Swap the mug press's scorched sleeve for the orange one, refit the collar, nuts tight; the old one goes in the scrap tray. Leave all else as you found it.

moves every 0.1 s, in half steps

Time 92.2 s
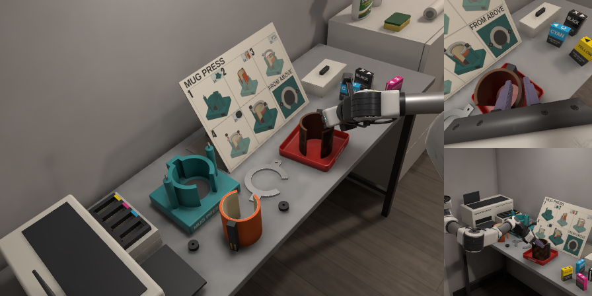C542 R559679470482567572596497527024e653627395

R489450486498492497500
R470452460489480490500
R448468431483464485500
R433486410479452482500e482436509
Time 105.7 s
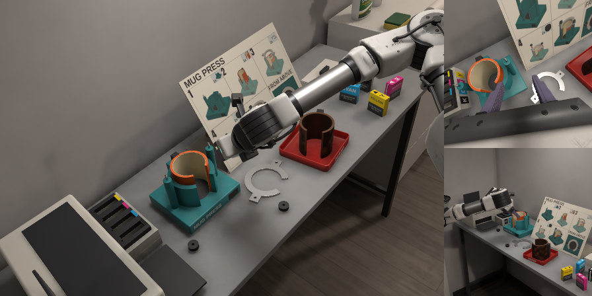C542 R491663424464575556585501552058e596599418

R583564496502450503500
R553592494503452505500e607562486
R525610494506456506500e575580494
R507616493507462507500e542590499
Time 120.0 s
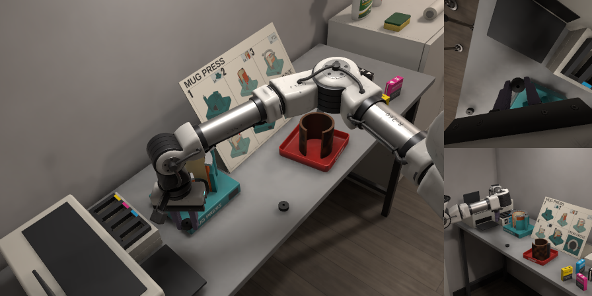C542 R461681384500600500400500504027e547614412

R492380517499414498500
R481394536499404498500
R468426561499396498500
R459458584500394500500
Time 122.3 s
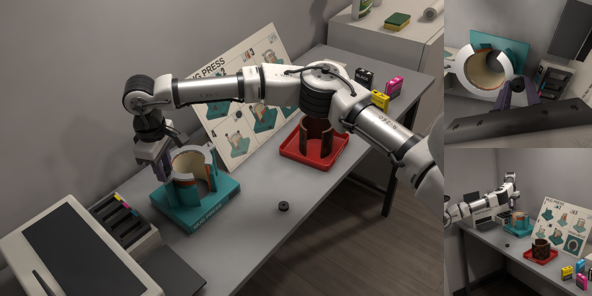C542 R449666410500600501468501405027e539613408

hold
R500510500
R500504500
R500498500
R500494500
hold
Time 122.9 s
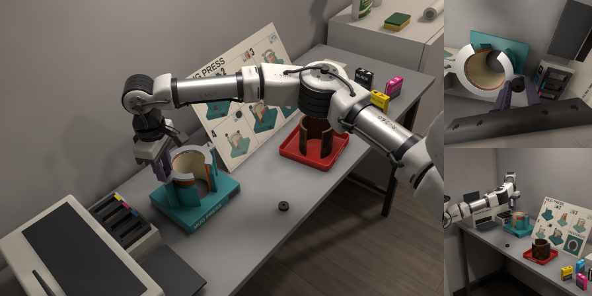C542 R449666410500600500468500405027e539613407

R500494500
hold
hold
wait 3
R500502500
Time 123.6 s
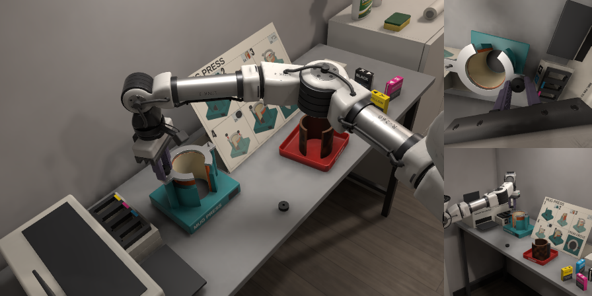C542 R449665410500600500468500405027e539612407

hold
R500506500
R500508500
R500512500
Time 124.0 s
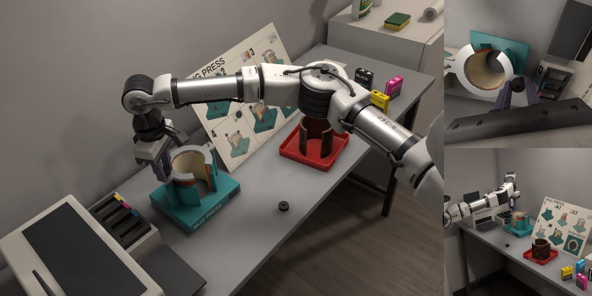C542 R449666410500600500468500405027e539613407

R500514500
R500516500
hold
hold
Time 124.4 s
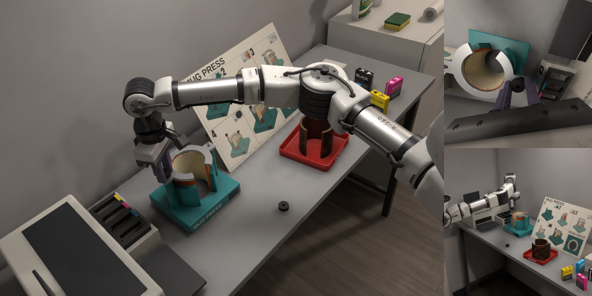C542 R448668410500600501468501405027e539614408

hold
hold
R502502499500546500500
R502502499500594500500
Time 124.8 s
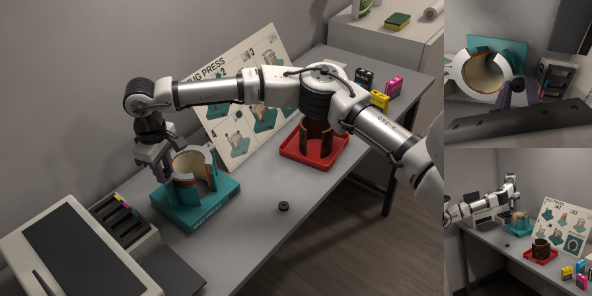C542 R448668410500600501450501413027e539614408

R502502499498622501500
R501502497500624500500
R502502499501624502500
R502502499501624502500
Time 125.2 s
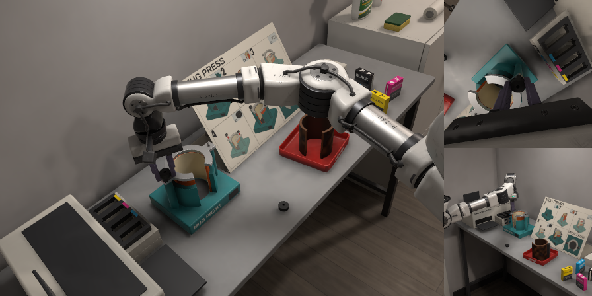C542 R448668410500600501402500481027e539612407

R502502499501624502500
R501502497501624502500
R501502497501624502500
R501502497501624502500
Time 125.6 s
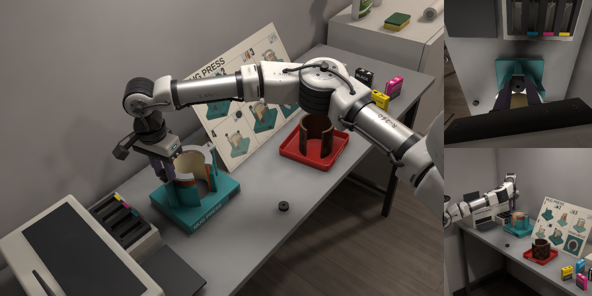C542 R448668410500600500421500561027e539611407

R502502499501624502500
R502502499501624502500
R500502500501624502500
R500502500501624502500
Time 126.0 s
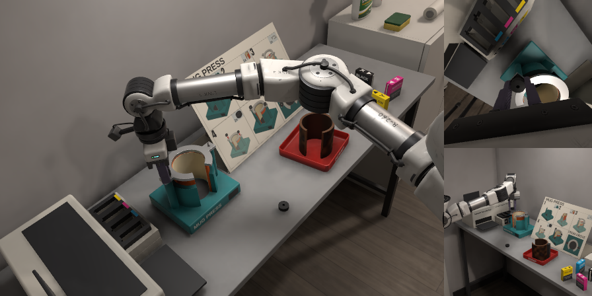C542 R448668410500600499494501600027e539609407

R500502500503624501500
R500502500503624501500
R500502500503624501500
R500502500503624501500
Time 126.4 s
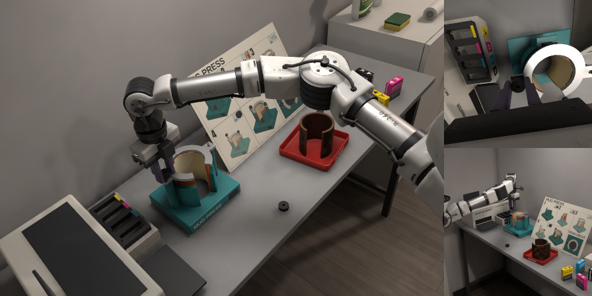C542 R448668410500600499572501569027e539607406

R500502500503624501500
R500500500502622499500
R501500502502622499500
R501500502502622499500
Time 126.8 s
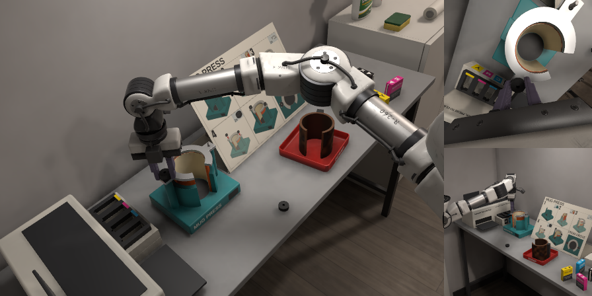C542 R448668409500600500600500491027e539604405

R501500502502624499500
R501500502502624499500
R501500502502622499500
R503500501502614499510
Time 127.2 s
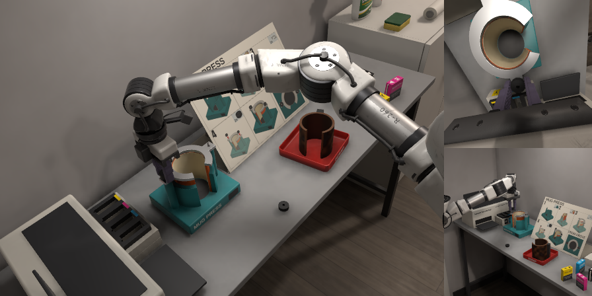C542 R448668409500600500559500419027e539601404

R503500501502576499509
hold
R503500501500506500500
hold
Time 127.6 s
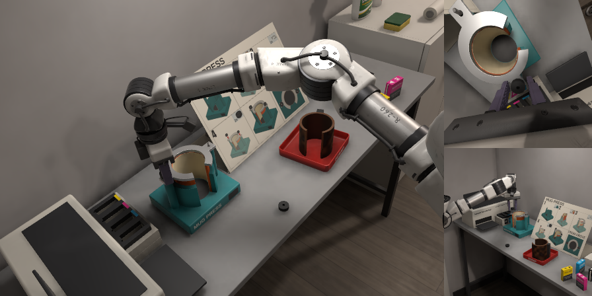C542 R449668410500600500538500407037e539600404

hold
hold
hold
hold
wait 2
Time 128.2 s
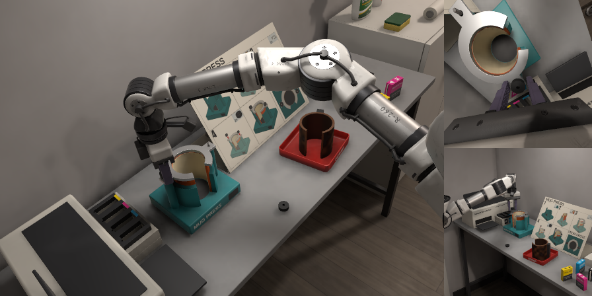C542 R449668410500600500538500408036e539600404

R500500500500452500500
R500500500500402500500
R500502500499376498500
R499502498499376498500
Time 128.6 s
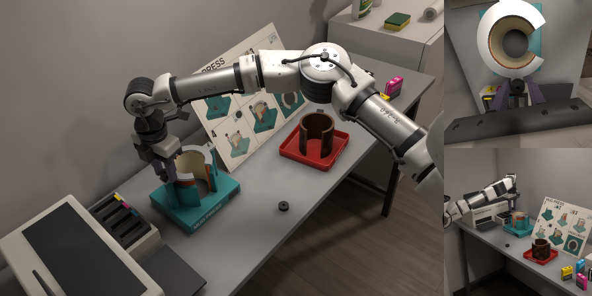C542 R449668410500600500586500449036e539602405

R497500499500376500500
R500500500500374500500
R500500500500374500500
R500500500500374500500
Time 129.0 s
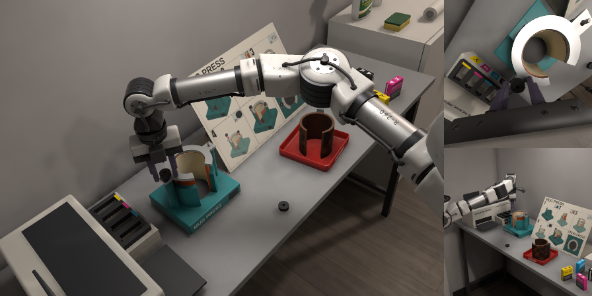C542 R448668410500600500594500533036e539605406

R500500500499376498500
R500500500499376498500
R497500499500376500500
R498500501500374500500
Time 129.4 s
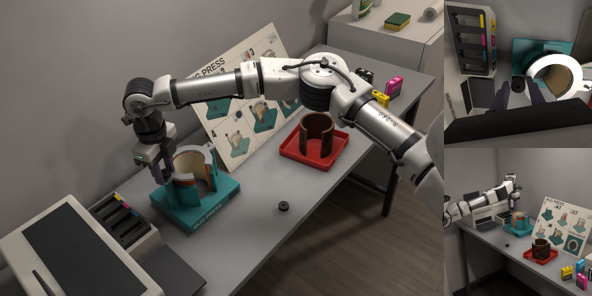C542 R448668410500600500536500593036e539608406

R500500500500374500500
R500500500499374498500
R500500500499376498500
R500500500499376498500
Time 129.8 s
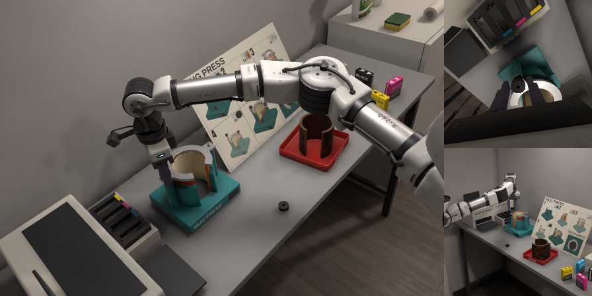C542 R448668410500600500452500587036e539610407

R501502502500376500500
R500500500500374500500
R500500500499374498500
R500500500499374498500
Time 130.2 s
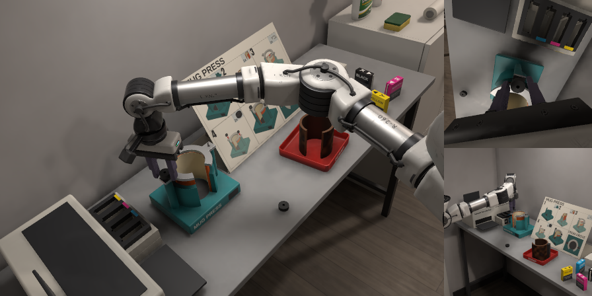C542 R448668410500600500402500519036e539612407

R498500501499376498500
R500500500499376498500
R500500500499374498500
R500500500499382498464
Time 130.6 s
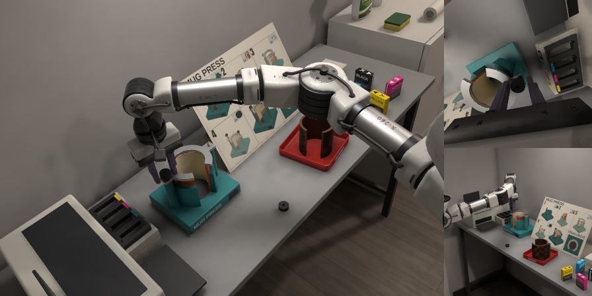C542 R448668410500600500422500437036e539614407

R500500500500424500500
R500500500500468500500
R500500500
hold
